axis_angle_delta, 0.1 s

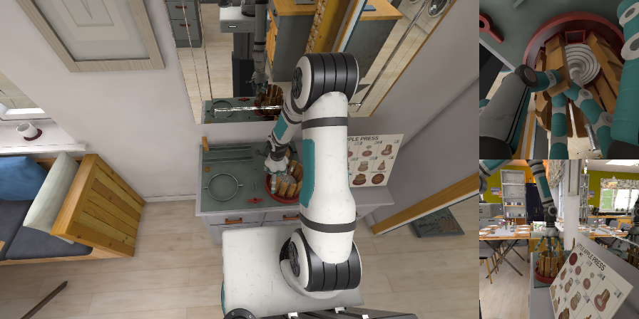R 491 -42 151, 0 -11 -99, 1 -99 11, 6, tips 0 -11 146, 89 -29 145, 6 9 145, -6 8 145, -96 -31 142. Base. Camera 13 180 1017, 55 -5 -83, -9 -100 0

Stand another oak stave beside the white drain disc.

position: 0.0 0.0 -0.5; gripper: 1.0; thumb: 0.0 2.8 -2.3; index: 0.0 0.0 0.0; middle: -0.7 -1.8 -1.2; ring: 0.6 -2.1 -1.4; little: 0.0 0.0 0.0
base: 0.0 0.0 0.0
